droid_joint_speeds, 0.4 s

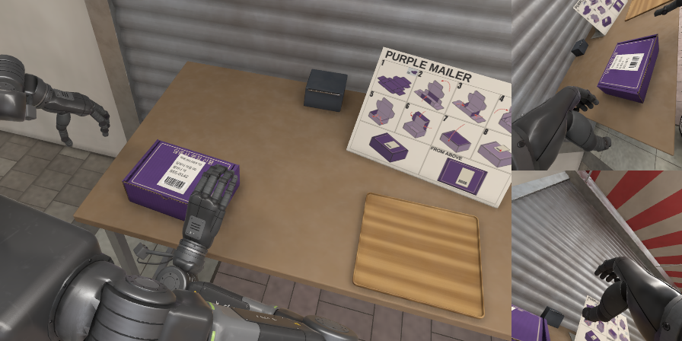R joints 42 50 -92 136 -81 -91 95, 402 -149 961, 98 -1 -18, 18 0 98, 69, tips 15 4 124, 21 89 125, 4 89 125, -13 89 122, -27 91 108. L joints 76 70 -62 126 80 -66 17, 424 224 948, 0 0 -100, -79 62 0, 70, tips 15 -5 124, 21 -90 126, 4 -89 125, -13 -90 121, -28 -91 109. Torso joints 237. Base. Camera -108 -457 1651, 62 27 -74, 40 -92 1

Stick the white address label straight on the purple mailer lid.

[0.07, 0.29, 0.08, 0.08, 0.13, 0.11, 0.20, 0.28, 0.000, 0.000, 0.000, 0.000, 0.000, 0.000, 0.000, 0.000, 0.000, 0.000, 0.000, 0.000, 0.000, 0.000, 0.000, 0.00, -0.01, 0.00, 0.00, 0.00, 0.00, 0.01, 0.27, 0.000, 0.000, 0.000, 0.000, 0.000, 0.000, 0.000, 0.000, 0.000, 0.000, 0.000, 0.000, 0.000, 0.000, 0.000, 0.000, 0.000, 0.000, 0.000]
